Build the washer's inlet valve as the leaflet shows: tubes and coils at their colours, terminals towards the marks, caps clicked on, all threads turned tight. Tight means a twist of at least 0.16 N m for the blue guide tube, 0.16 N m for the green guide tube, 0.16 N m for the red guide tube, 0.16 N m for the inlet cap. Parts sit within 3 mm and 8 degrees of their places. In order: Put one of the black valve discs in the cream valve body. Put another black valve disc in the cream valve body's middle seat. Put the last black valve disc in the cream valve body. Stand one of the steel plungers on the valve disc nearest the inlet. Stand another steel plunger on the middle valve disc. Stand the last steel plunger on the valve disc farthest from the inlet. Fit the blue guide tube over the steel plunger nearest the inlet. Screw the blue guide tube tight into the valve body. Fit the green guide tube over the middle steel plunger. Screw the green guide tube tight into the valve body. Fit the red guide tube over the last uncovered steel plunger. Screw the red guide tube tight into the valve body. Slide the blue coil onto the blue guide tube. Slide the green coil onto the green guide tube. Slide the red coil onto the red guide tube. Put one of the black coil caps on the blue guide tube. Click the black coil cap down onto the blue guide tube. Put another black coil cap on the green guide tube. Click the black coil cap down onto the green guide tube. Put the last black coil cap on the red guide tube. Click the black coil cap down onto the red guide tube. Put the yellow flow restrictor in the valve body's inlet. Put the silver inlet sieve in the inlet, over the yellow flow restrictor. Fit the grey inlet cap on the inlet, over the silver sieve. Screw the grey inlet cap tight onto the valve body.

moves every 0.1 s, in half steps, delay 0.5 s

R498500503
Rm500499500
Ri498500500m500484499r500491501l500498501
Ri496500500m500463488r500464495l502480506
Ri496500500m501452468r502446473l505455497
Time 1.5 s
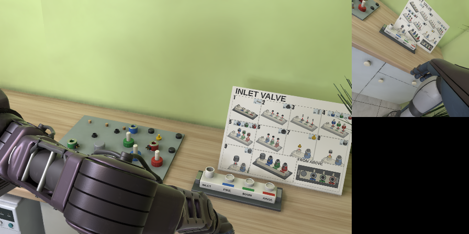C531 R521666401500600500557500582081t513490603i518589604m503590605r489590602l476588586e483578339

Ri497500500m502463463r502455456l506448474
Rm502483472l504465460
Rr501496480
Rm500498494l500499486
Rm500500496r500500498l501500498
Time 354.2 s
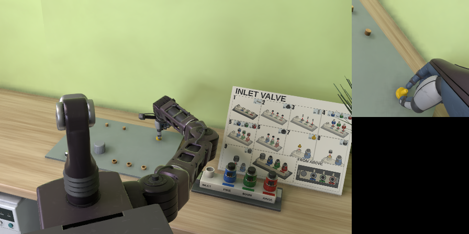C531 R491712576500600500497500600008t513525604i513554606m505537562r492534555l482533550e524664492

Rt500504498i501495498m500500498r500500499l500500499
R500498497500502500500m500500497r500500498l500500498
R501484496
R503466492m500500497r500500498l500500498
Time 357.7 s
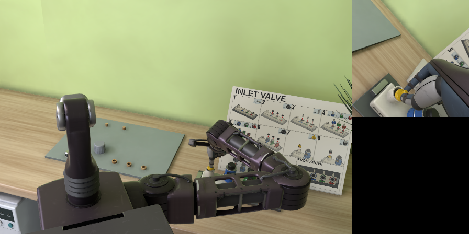C531 R535696513500600500512500599000t513530604i513546606m505537558r492534551l482533546e570651432

R495502504
R495504504
hold
R499502502
R500504503
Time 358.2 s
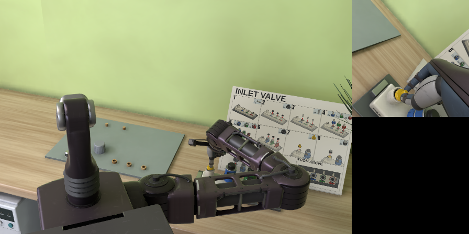C531 R535696513500600500512500599000t513530604i513546606m505537558r492534551l482533546e570651433

R500506503
R499506502
R497508500
R496510499
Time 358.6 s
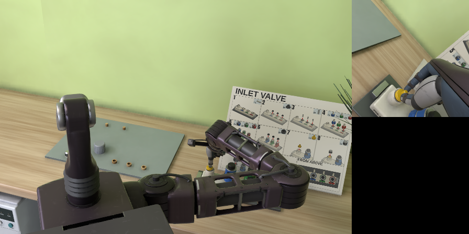C531 R535697514500600500512500599000t513530604i513546606m505537558r492534551l482533546e570651434

R497510498
R498508499
hold
hold
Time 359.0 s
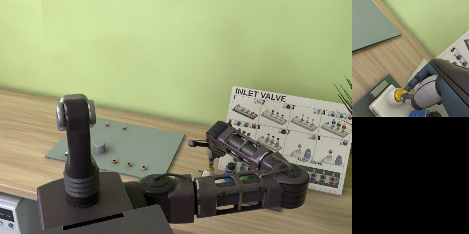C531 R535698514500600500512500599000t513530604i513546606m505537558r492534551l482533546e570651434

hold
R497500500500502500500t500502500i500497499
Rt500501500i500499500
Rt500498500i500502500
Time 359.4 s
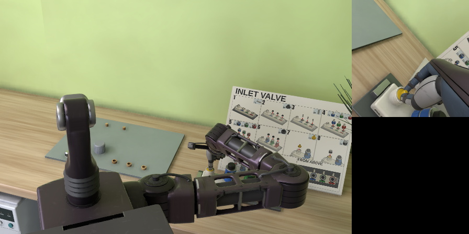C531 R535700514500600500512500599000t513530604i513546606m505537558r492534551l482533546e570651434

Rt500496500i499505500
R497496500t500489500i499513499m500500501r500500501l500500501
R497490500t500486500i499516499m500500502r500500502
R496478499t500492500i500512500m500499503
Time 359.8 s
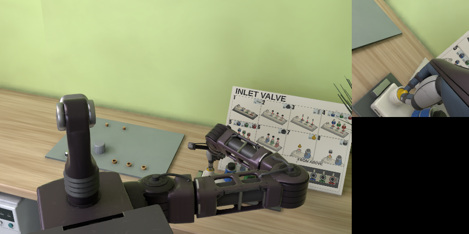C531 R535700514500600500512500599000t513529604i513546606m505537558r492534551l482533546e570651434

R490468500500498500500r500500502l500500501
R468464506500492500500i500501500m500500503r500500502l500500501
R443466513500488500500
R419474520500482500500r500500502l501500501
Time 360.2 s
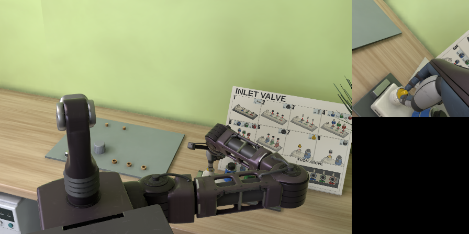C531 R535700514500600500512500599006t513525604i513551606m505537558r492534551l482533546e570651434

R402480523500480500500l501500501
R394486524500478500500
R391488524500478500500l500500501
R391492524500478500500
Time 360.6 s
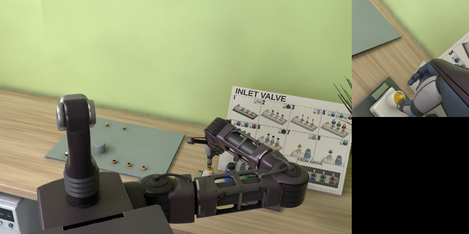C531 R532694514500600500510500599020t513517604i513563606m505536561r492534553l481533548e569651436

R391494524500478500500
R391496524500478500500
R392500523502478501500e442500576
R390502522502478501500
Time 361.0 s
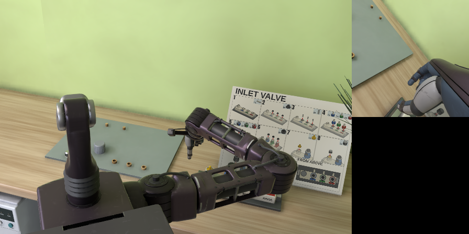C531 R514690519500600500497500600020t513517604i513562605m505536562r492534555l482533549e565653450

R392500523502478501500
R392504523500478500500
R392504523500478500500
R393506521502478501500
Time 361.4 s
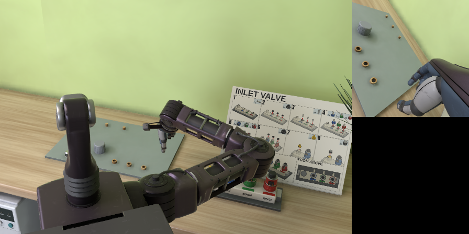C531 R492688524500600499481501598020t513517604i513562605m505536562r492534555l482533550e555656469

R393508521502478501500
R393510521502478501500
R393510521502478501500
R393514521502478501500
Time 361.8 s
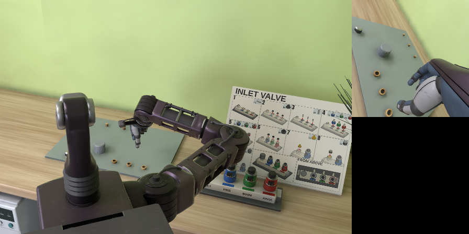C531 R469689530500600500465500594020t513517604i513562605m505536562r492534555l482533550e540656483

R395518522502478501500
R398522522502478501500
R406524521502480501500e419460513
R421528517502482501500
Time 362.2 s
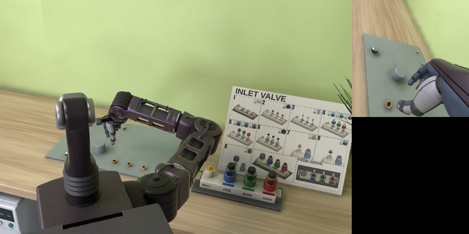C531 R447691535500600499451501587020t513517604i513562605m505536562r492534555l482533550e522658493

R439528515503486500500
R461534506502490501500
R480530503502494501500
R494518501
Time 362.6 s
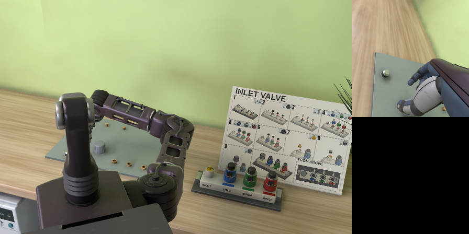C531 R425695540500600499438501578020t513517604i513562605m505536562r492534555l482533550e503661498

R498506499
hold
hold
hold
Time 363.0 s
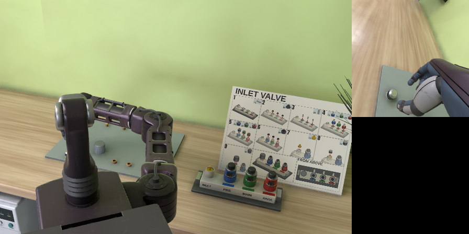C531 R412701543500600499429501571020t513517604i513562605m505536562r492534555l482533550e490658499

hold
R501498496
hold
hold
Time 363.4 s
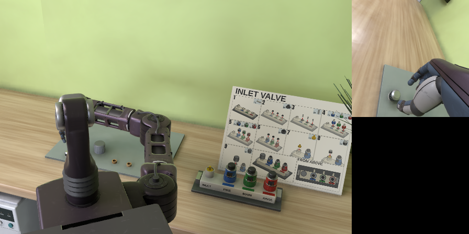C531 R411704543500600500429500570020t513517604i513562605m505536562r492534555l482533550e489659499

hold
R497508498
R494516498
R493526500
R494530498
R497532498
R500528497
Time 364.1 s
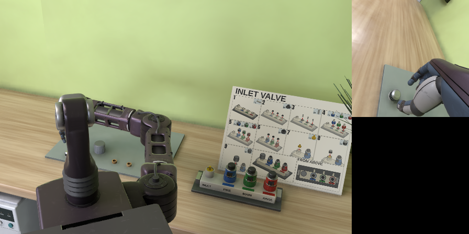C531 R411704543500600500429500570020t513517604i513562605m505536562r492534555l482533550e490659499

R500520497
R500512497
R498504499
hold
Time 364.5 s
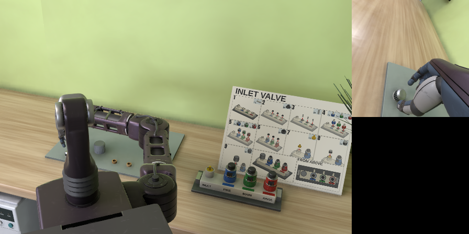C531 R410710543500600500429500570020t513517604i513562605m505536562r492534555l482533550e488662499

hold
hold
Rt500505500i500495500
hold
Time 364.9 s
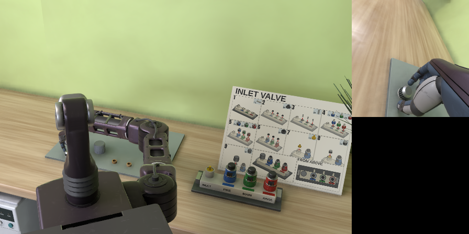C531 R410713543500600500429500570020t513517604i513562605m505536562r492534555l482533550e488665498

Rt500505500
Rt500504500i500495500
R500500497t500504500i500495500
R500500497500502500500t500504500i500495500
Rt499504500i500495500
R500496497t500502499i501496499
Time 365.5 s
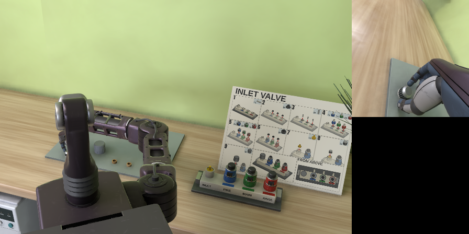C531 R410714543500600500429500570015t513520605i513559605m505536562r492534555l482533550e488665498

R500484497500502500500t500505498i501494498m500500498r500500498l500500499
R502470497500504500500t501505498m500500497l501500498
R517454493500508500500t501508498i501493498r500500497e522470504
R538446488500512500500m500500497l501500498
